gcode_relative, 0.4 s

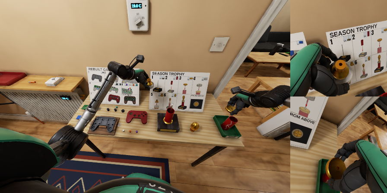R 531 -366 200, 0 1 -100, 97 -24 -1, 47, tips 15 15 124, 24 77 125, 6 77 125, -10 42 56, -22 41 52. L 548 105 281, 7 -58 -81, -99 -13 1, 34, tips 15 -13 124, 15 -79 125, 6 -45 63, -10 -43 56, -22 -42 51. Base. Camera 99 19 627, 70 17 -70, 23 -97 -1

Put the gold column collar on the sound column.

T1 G91 G1 X-14.3 Y83.5 Z21.4 A-0.3 B-0.2 C9.0 S31.9
T1 M100 (ring) -0.9 1.5 -1.0
T1 M100 (little) -0.6 0.7 -1.7
T2 G91 G1 X0.0 Y0.0 Z0.0 A0.0 B0.0 C0.0 S18.7
